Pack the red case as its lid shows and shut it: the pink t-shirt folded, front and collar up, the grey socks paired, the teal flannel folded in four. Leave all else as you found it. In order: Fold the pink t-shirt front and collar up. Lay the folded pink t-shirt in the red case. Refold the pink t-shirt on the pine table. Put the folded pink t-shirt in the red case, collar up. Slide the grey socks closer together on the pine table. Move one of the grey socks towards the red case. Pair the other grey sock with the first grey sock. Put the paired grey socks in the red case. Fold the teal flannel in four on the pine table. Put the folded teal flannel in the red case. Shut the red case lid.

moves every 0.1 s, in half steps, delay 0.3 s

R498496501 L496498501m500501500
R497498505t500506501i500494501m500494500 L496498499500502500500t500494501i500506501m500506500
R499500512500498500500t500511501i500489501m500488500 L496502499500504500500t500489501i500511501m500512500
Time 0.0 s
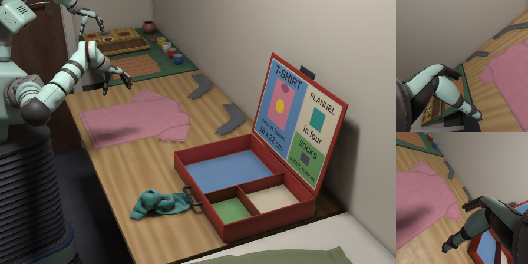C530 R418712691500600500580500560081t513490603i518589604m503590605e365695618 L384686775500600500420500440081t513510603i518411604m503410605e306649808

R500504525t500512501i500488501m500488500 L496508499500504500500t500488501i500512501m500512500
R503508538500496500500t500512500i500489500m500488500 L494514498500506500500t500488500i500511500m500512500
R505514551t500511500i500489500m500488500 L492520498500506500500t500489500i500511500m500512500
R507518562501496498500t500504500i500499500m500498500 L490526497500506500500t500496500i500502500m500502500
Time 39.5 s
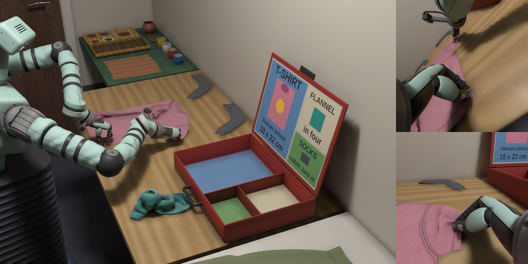C530 R470771704511573568599500485000t514531605i514542605m505538553e422736607 L401771693500600498410500457000t512470605i518459605m503459605e355698749

R489454520479488501500 L492480508484502500500
R488454522479488501500 L492478508482502499500t506460475
R490456522479488501500 L491480510484500500500t506459475
R488460524481488501500 L493480513484502500500
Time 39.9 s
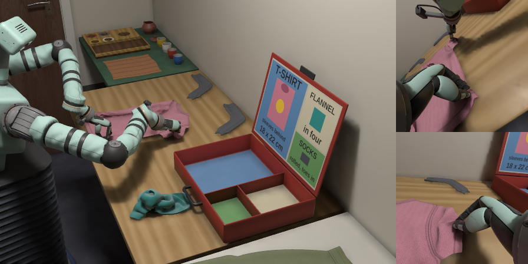C530 R469764708505581558600499493000t514531605i514542605m505538553e425728612 L400769695501599487409495459000t512470605i518459605m503460605e352698757

R488464524481488501500 L493482513484502500500
R487468528478484498500 L490484514482502499500
R484470529476482496500 L490488514480504499500
R483472533474482495500 L492486516478506496500
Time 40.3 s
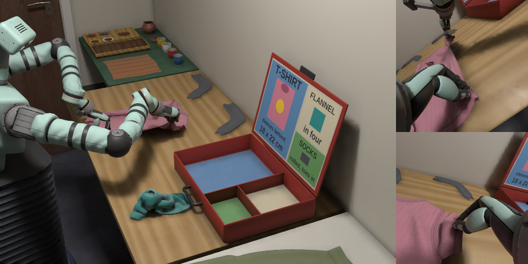C530 R467756712500589545600499502000t514531605i514542605m505538553e428723620 L399764697501597475408490461000t512470605i518459605m503460605e347700766

R483474535475482493500 L489486520478506496500
R482474539475482493500 L488488522478504498500
R479474540475484493500 L488488522478504498500m502512493
R479480540475484493500 L488490522478506496500
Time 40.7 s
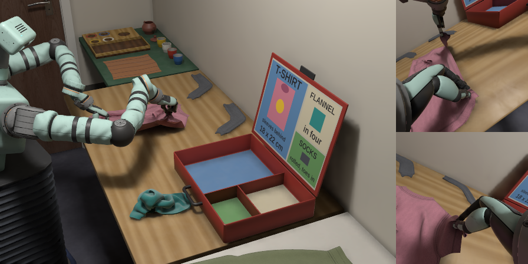C530 R464751718497596528599498516000t515531605i514542605m505538553e429719630 L397762700501592460407486466000t512470605i518459605m503460604e340705776

R479482540477482494500 L488492522478506496500
R480486538477482494500 L489494520478504496500
R480490536475482493500 L489496518478504496500
R481498534477484492500 L489500518478506498500
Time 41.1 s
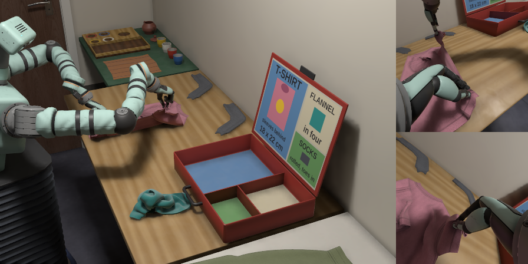C530 R460747727499600508596498529000t515531605i514542605m505538553e429715644 L395760704501584445405483472000t512470605i518459605m503460605e331712785

R481504534478486488500 L489502518478506498500
R481510534479486486500 L492504516478506498500
R481516532478486488500 L492508516478508498500
R482520530478488488500 L490510514480508499500
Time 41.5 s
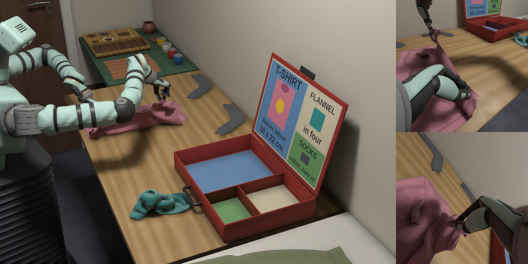C530 R457746734505599490591500541000t515531605i514542605m505538553e426713656 L393759708500573432404481479000t512470605i518459605m503460605e323719791

R482522530481488487500 L490512514480506499500
R482522530481486487500 L492512514478506496500
R482522530478486488500 L493510513480506497500
R482524530482488489500 L493510513484506498500
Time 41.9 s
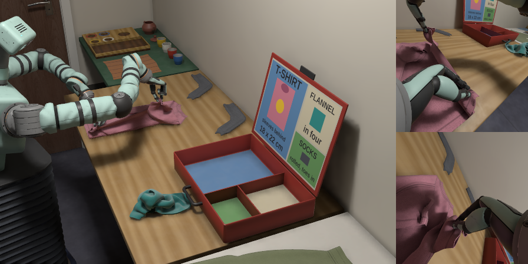C530 R453750741516595474587499550000t515531605i514542605m505538553e422715667 L392761711497561421403479487000t512470605i518459605m503460605e315725794

R484524531487490488500 L491512512486504498500
R483526533488490489500 L491512512488504497500
R481528534488488489500 L491512512488504497500
R482528530488488489500 L493512513488502497500
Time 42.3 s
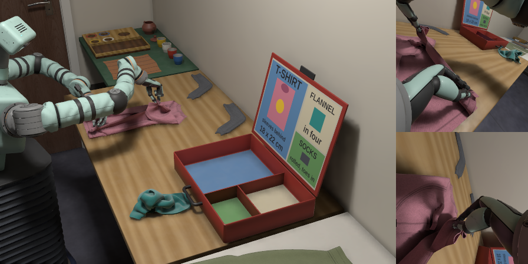C530 R450756748527589463581500558000t515531605i514542605m505538553e416717677 L390764715494550414402480495000t512470605i518459605m503460605e310731795

R485524527488490491500 L493510511490502497500
R487516519492492492500 L494506507492504498500
R491510510494494492500 L495504503492502498500
R495504503497496497500
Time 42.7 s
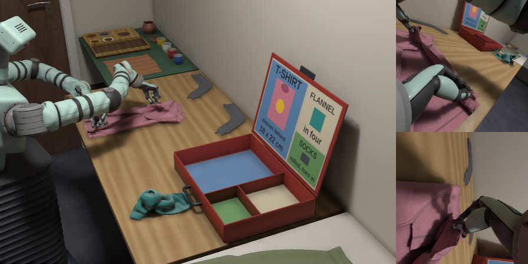C530 R447763756537582457576500565000t516531605i514542605m505538553e408720686 L389767718494542410402482498000t512470605i518459605m503460605e305738795

Rt503539476i509463473
hold
R499498496
hold
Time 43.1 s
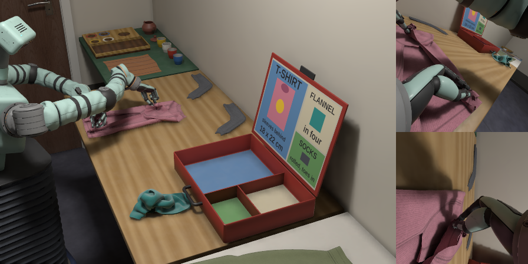C530 R446765759541579455574500567000t516531605i514542605m505538553e405721688 L388768719493538408402483500000t512470605i518459605m503460605e303741794

hold
R499498496 L499498496
R500498494 L500498494
hold
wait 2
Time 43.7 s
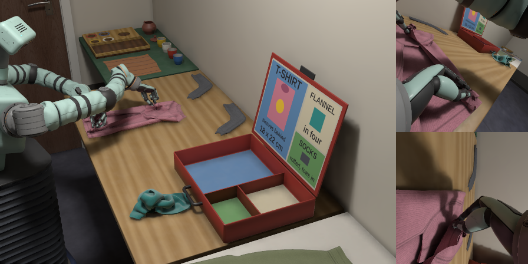C530 R446765759541579455574500567000t516531605i514542605m505538553e406721688 L388768719493538408402483500000t512470605i518459605m503460605e304741794

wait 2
R499496498500498500500
R498496499500494500500
R497498503500492500500
R498498506502492501500
R499496510501492502500
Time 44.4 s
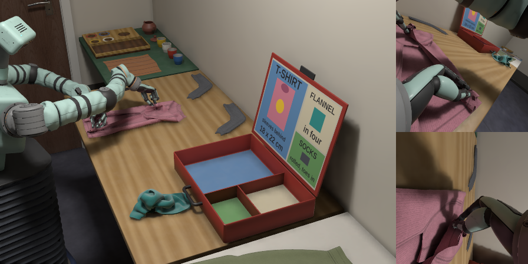C530 R446765759542579456573500569000t516531605i514542605m505538553e406721688 L388768718493538408402483500000t512470605i518459605m503460605e304741794

R499496512501492502500
R497498512502490501500
R497498512502490501500
R499498510502492501500
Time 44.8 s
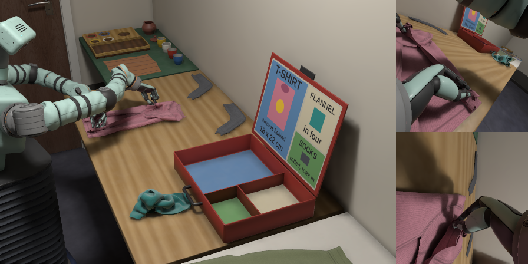C530 R446765762544580459568500573000t516531605i514542605m505538553e405721688 L388768718493538408402483500000t512470605i518459605m503460605e304741794

R499496510502492501500
R498496506502492501500
R498496501502494501500
hold
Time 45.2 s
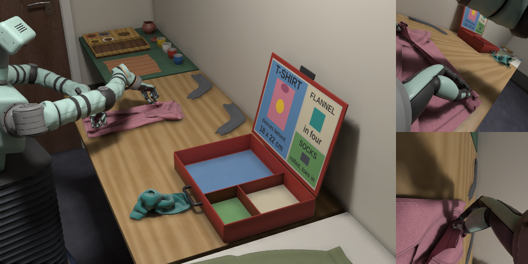C530 R446766765546580462563500577000t516531605i514542605m505538553e404721689 L388768719493538408402483500000t512470605i518459605m503460605e304741794

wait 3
Rt503538477i509464473 Lt506460477
Rt500526487i505475485m500500502 Lt504472486i498514492m501503497
Rt498500498i501500498m500500505 Lt501498498i500492500m500487500
Rt497481500i499525501m500499508 L499496498t500519500i500474501m500477501
Rt496479500i498527500 Lt500523500i500474500m501474501
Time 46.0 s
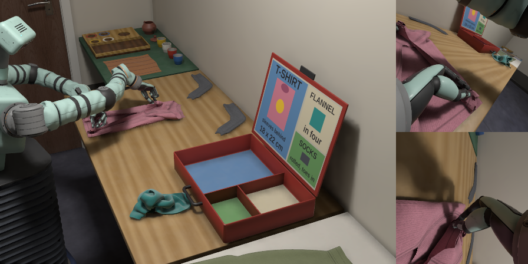C530 R446766766547581464561500579000t516531605i514542605m505538553e405721689 L388768719493538408402483500000t512470605i518459605m503460605e304741794

Rt497480499i498524499m500499504 Lt500520500m501480500
Rt499492499i499509499m500500502 Lt500508500i500493499m500491500
Rt500498500i500501500 Lt500502500i500499500m500498500
Lm500501500
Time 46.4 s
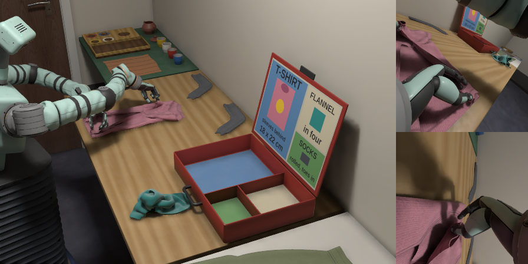C530 R446766766547581464561500579024t513514605i513565606m505537561e405721689 L388768719493538408402482500038t512485605i518435606m503436606e304741794

hold
Rt500501500
hold
L498496499
L498494501
R499494498 L497494503
R499490498 L495494505
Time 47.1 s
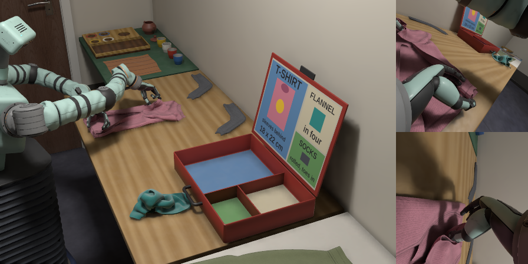C530 R446766766547581464561500579030t513510604i513568605m505537562e405721689 L388768719493538408402483500046t512490605i518432606m504431605e303741794

R497486497 L494490507
R495482497 L494486507
R494478498 L494486509
R496474499 L493484511
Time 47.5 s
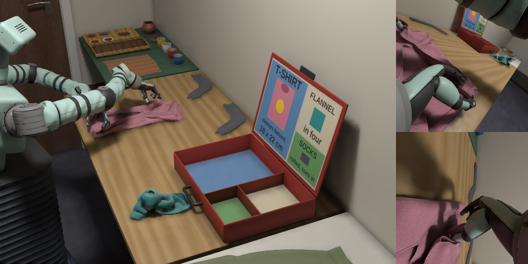C530 R446765766547581464561500579030t513510604i513568605m505537562e405720689 L387767720493538408402482500046t512490605i518432606m504431605e302740795

R497474497501500502500 L493482513502500501500
R500472492506506508500e505482497 L495478513513500499500
R506470485513512512500 L498474514525498498500
R513466474517514513500 L500470516533496498500
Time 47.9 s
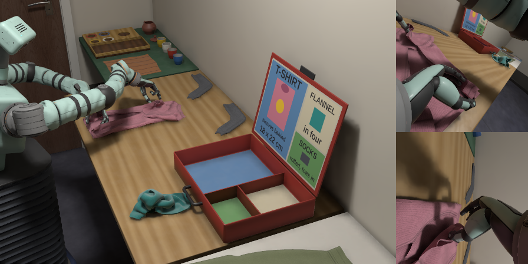C530 R446760766547581464561500579030t513510604i513568605m505537562e405718689 L386764723493539408402482500046t512490605i518432606m504431605e300738796

R516466463519516515500 L501464519536496497500
R520464456519516515500 L505460522534496496500
R523464452517516515500 L506460524533494498500
R524464446516516517500 L508458525535494499500
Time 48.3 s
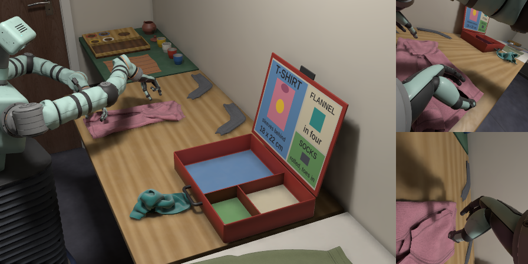C530 R447755763537588469568497573030t513510604i513568605m505537562e411714683 L386759728496556417401484495046t512490605i518432606m504431605e301723800

R527462443518516517500 L509458527536496497500
R527464443519516515500 L510458525534496496500
R527464445517516515500 L510458523532496498500
R526468447515514514500 L509462523532496498500
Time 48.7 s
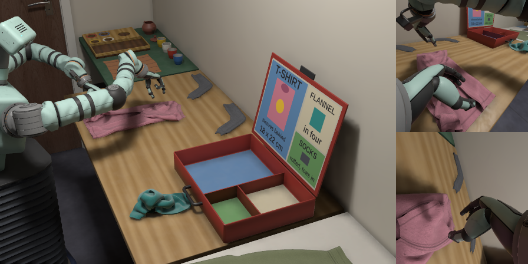C530 R452747753522595479577496564030t513510604i513568605m505537562e420712671 L388751734500576435402489487046t512490605i518432606m504431605e302709800

R523472450515514512500 L507466520532496498500
R519474457513512512500e512490460 L508470517527496499500
R516478463512512511500 L507474514525496498500
R511482474512510511500 L504482509523498498500
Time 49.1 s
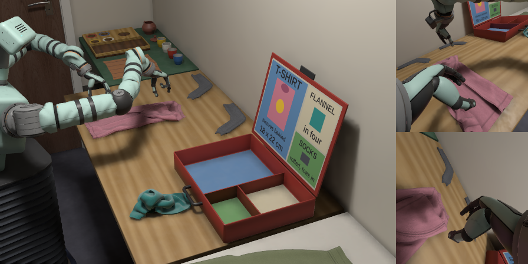C530 R458741742510599490584497555030t513510604i513568605m505537562e425711658 L390744741503589455402494482046t512490605i518432606m504431605e304699798

R506490483508508508500 L501488502519498499500
R503494490505506505500 L500492500511498499500
hold
hold
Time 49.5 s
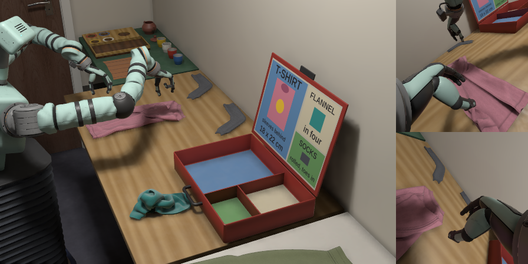C530 R461737735501600499588500547030t513510604i513568605m505537562e427709652 L392740744505596472402499479046t512490605i518432606m504431605e307693796

hold
R498496499
B501500499
L498498499 B507505490
B518514475
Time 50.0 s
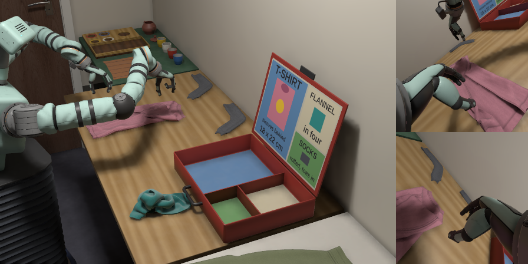C530 R461737735500600500589500546030t513510604i513568605m505537562e427709651 L392739744506597475402500478046t512490605i518432606m504431605e307692796

B530523460
B538529449
B542531444
B540530447
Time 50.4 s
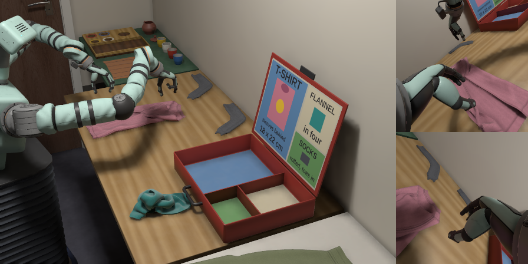C530 R466736731500600501591500541030t513510604i513568605m505537562e429709651 L398739744505597475401501483046t512490605i518432606m504431605e319693804

B533525455
B522517468
B510508485
hold
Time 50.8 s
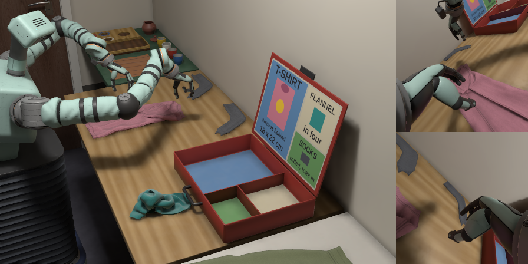C530 R484738725499600500597501526030t513510604i513568605m505537562e432709650 L418740750500596474400500500046t512490605i518432606m504431605e348692818

hold
hold
hold
hold
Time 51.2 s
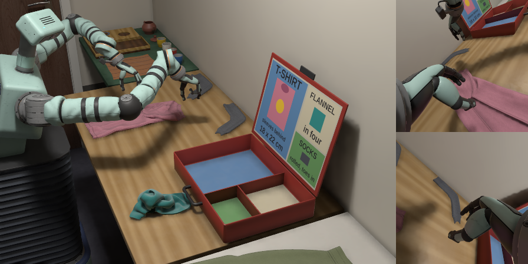C530 R486736721500600500598500522030t513510604i513568605m505537562e432709649 L421739748499597474400500504046t512490605i518432606m504431605e353692820

hold
hold
hold
L497498497498500501500
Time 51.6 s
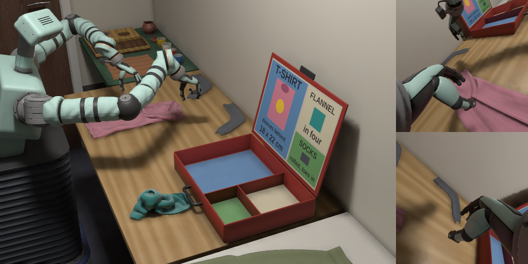C530 R487737722499600500598501522030t513510604i513568605m505537562e432709650 L422740749499597474400500504046t512490605i518432606m504431605e353692820

L498500493493498504500
L496498484483494508500e504506499
L490498475474490514500e504506499
L488494466466486520500e507508498
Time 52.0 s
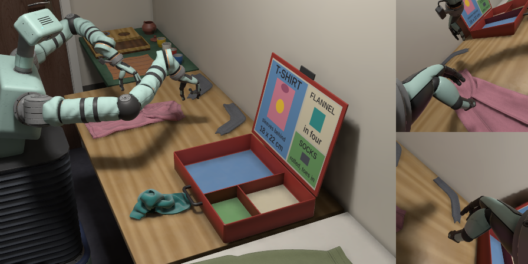C530 R486737721500600500598500522030t513510604i513568605m505537562e432709650 L422740748498596473400499503046t512490605i518432606m504431605e353693820

L490490460456482528500e509514498
L489484454448478534500e511518497
L492476450440474538500e508520500
L499464448433468545500e508520500
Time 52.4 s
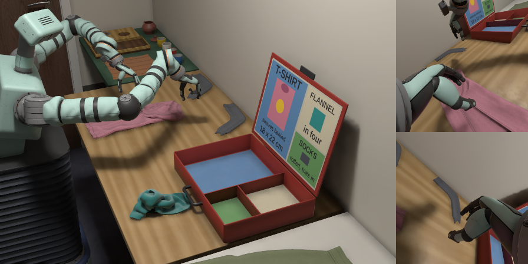C530 R486737721500600500598500522030t513510604i513568605m505537562e432709649 L420739741490587451401486496046t512490605i518432606m504431605e354694819

L507454450425464551500e511526499
L517444457419460557500e511528499
L531438469415454567500e511526497
L544432482411450574500e511528497
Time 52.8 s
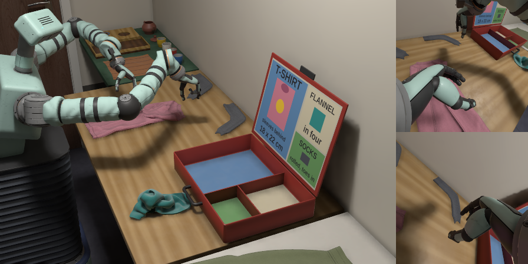C530 R486737721500600500598500522030t513510604i513568605m505537562e432709650 L419732729483549415413452490046t512490605i518432606m504431605e356698819

L558432501407448579500e511532497
L573440521401446586500e511536497
L585456541400444592500e512536495
L590476559397444595500e512538495
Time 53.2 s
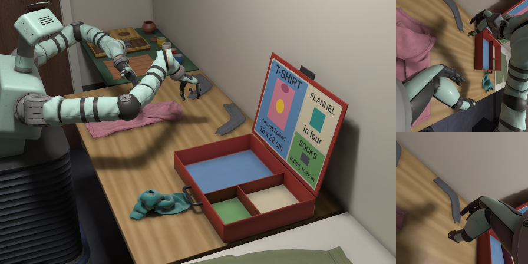C530 R487737721500600500598500522030t513510604i513568605m505537562e432709649 L428716723510482402451413511046t512490605i518432606m504431605e358702818

L589500573396444597500e510538494
L586528584396444599500
L576546588396444597500
L563564591402442592500e510532492
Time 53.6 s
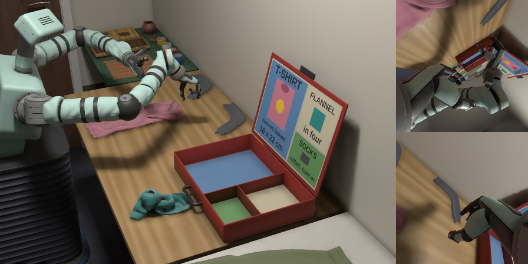C530 R487737721500600500598500522030t513510604i513568605m505537562e432709649 L450707735572451450497426568046t512490605i518432606m504431605e360709817

L551572592411440587500e511530490
L537572588422440579500e511518488
L523566580431442573500e514508487
R496498499 L507560570443446568500e514502487
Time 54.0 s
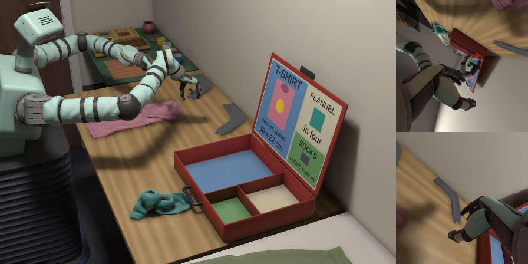C530 R486737721500600500598500522030t513510604i513568605m505537562e432709649 L467721757599504511489493599046t512490605i518432606m504431605e361715816

L493552558452454564500e516496488
L482540545459462562500e514494487
L474532530465468557500e514494487
L467522516468476552500e514492487
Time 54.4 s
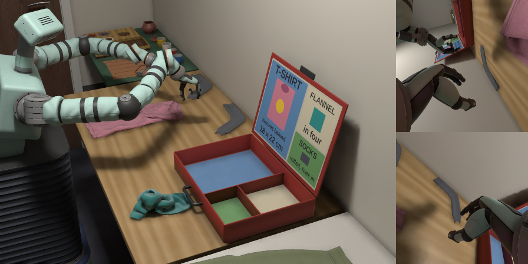C530 R486737721500600500598500522030t513510604i513568605m505537562e432709649 L471738774570564531445522580046t512490605i518432606m504431605e363715814

L466514506470482546500e514496487
L468504498473486541500e514496487
L469500494476492535500
L473498493480496528500
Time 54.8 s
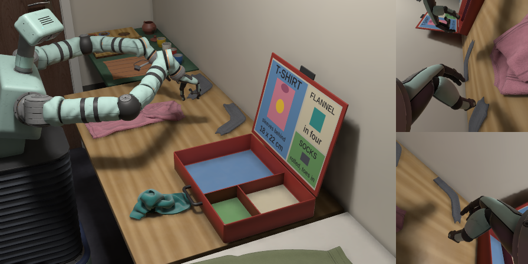C530 R486737721500600500598500522030t513510604i513568605m505537562e432709649 L464746780531593520421513561045t512490605i518432606m504431605e365714813

L477494492484496521500
L483494494488498515500
L488494497492500508500
L494496498497500503500
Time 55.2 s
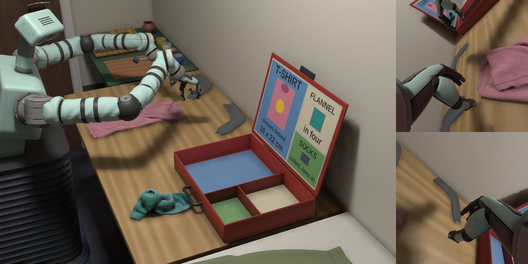C530 R487737721500600500598500522030t513510604i513568605m505537562e432709649 L457747779506600505416502554046t512490605i518432606m504431605e366712812

hold
hold
hold
hold
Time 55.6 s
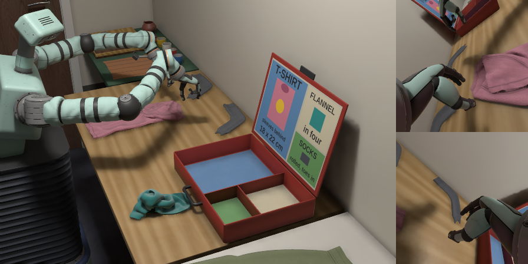C530 R486737721500600500598500522030t513510604i513568605m505537562e432709649 L455747778500600500416500554046t512490605i518432606m504431605e367712811

L496496501
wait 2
L498496499
Rt500499500i500501500m500500501
Rt500494501i501507501m500501512
Rt500487501i503514501m499511530
Rt500483499i504515499m498537539
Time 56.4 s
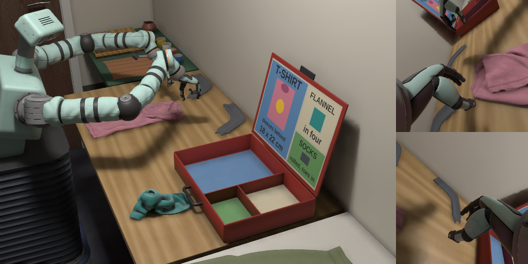C530 R486737721500600500598500522030t513510604i513568605m505537562e432709649 L455747778500600500416500554046t512490605i518432606m504431605e366712811

Rt500485498i504513498m499545529
Rm500540512
Rm500522501
Rm500510499
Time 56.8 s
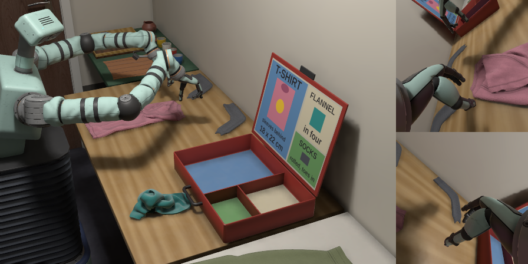C530 R486737721500600500598500522070t512494604i516584606m503567604e432709649 L455747778500600500416500554046t512490605i518432606m504431605e366712811

hold
hold
hold
hold
